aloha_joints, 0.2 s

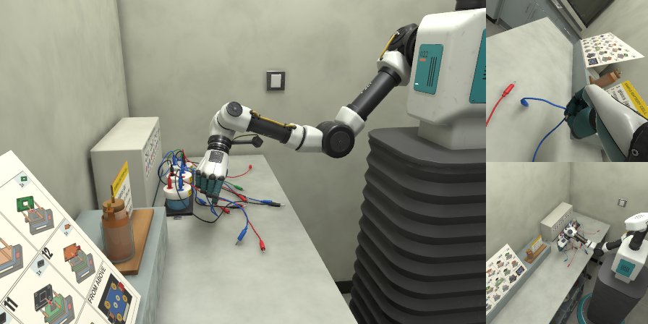R joints 36 -6 75 37 -90 -72, 578 -54 108, 18 12 -98, 18 97 15, 0, tips 19 59 93, 20 50 108, 6 45 63, -10 43 55, -22 41 51. Torso joints 452. Base. Camera 602 787 512, -11 -94 -33, -99 12 0
[0.630, -0.106, 1.301, 0.646, -1.564, -1.263, 0.00, 0.019, 0.059, 0.093, 0.020, 0.050, 0.108, 0.006, 0.045, 0.063, -0.010, 0.043, 0.055, -0.022, 0.041, 0.051, 0.452, 0.000, 0.000, 0.000]

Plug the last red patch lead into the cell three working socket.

[0.642, -0.073, 1.228, 0.678, -1.518, -1.309, 0.00, 0.019, 0.056, 0.102, 0.022, 0.040, 0.101, 0.006, 0.045, 0.063, -0.010, 0.043, 0.055, -0.022, 0.041, 0.051, 0.452, 0.000, 0.000, 0.000]
